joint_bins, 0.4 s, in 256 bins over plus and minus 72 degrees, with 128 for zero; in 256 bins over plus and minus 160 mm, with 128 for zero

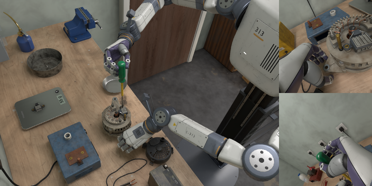R joints 30 74 -43 111 7 13 151, 553 -220 360, 17 98 -4, 98 -17 6, 19, tips 17 33 123, 22 68 125, 4 67 124, -13 65 123, -28 64 109. L joints 61 7 -91 78 26 -58 91, 579 -115 52, 0 -28 -96, -100 1 0, 44, tips 15 -17 124, 21 -76 125, 4 -76 125, -12 -76 122, -28 -79 109. Torso joints 846. Base. Camera 833 280 914, -38 -52 -77, -85 53 6

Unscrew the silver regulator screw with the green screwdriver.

156 115 108 95 101 181 155 12 128 128 128 128 128 128 128 128 128 128 128 128 128 128 128 128 128 128 128 128 128 128 116 128 128 128 128 128 128 128 128 128 128 128 128 128 128 128 128 128 128 128
